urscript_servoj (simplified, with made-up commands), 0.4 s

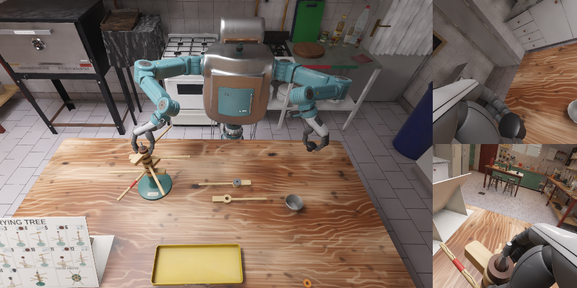R joints 117 43 -108 88 -118 98 -36, 614 -368 264, 43 -2 -90, -6 -100 0, 40, tips 15 18 124, 21 74 126, 4 71 126. L joints 108 50 -83 102 62 -115 102, 529 335 293, 0 0 -100, -50 -87 0, 32, tips 16 -22 124, 21 -71 126, 4 -69 125. Torso joints 291. Base. Camera 1215 3 979, -68 -7 -73, -11 99 0
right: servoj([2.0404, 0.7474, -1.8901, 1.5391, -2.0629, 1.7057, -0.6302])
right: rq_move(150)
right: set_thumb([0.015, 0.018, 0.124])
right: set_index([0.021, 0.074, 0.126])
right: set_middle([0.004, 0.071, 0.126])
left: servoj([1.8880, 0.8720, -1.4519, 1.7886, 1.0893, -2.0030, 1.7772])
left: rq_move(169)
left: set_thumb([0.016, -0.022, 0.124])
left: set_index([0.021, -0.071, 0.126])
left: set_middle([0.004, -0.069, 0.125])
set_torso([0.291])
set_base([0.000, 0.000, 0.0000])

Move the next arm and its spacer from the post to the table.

right: servoj([2.0498, 0.7445, -1.8854, 1.5343, -2.0568, 1.7130, -0.6395])
right: rq_move(196)
right: set_thumb([0.016, 0.032, 0.122])
right: set_index([0.021, 0.066, 0.124])
right: set_middle([0.004, 0.070, 0.125])
left: rq_move(209)
left: set_thumb([0.018, -0.042, 0.119])
left: set_index([0.020, -0.057, 0.122])
left: set_middle([0.004, -0.064, 0.124])
set_base([0.000, 0.000, 0.0002])
